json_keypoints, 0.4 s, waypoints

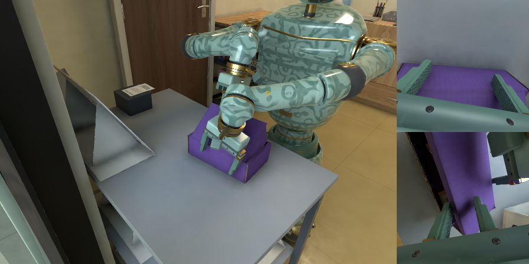R 568 -28 136, 32 0 -95, 95 1 32, 35. L 672 25 51, 0 -26 -96, 1 -96 26, 100. Base. Camera 1149 375 534, -62 -55 -55, -67 75 0
{"right": {"points": [529.3, -28.4, 250.0, 541.4, -28.0, 127.4, 593.7, -27.7, 145.0]}, "left": {"points": [672.7, 56.9, 167.1, 673.1, -32.4, 67.1, 671.5, 82.9, 35.6]}, "base": [0.0, 0.0, 0.000]}

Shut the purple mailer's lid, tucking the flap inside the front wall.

{"right": {"points": [515.6, -29.9, 236.3, 539.3, -29.4, 115.9, 587.2, -28.6, 136.6]}, "left": {"points": [671.5, 56.3, 166.5, 671.9, -33.2, 66.7, 670.9, 82.0, 35.0]}, "base": [-0.2, 0.0, 0.001]}
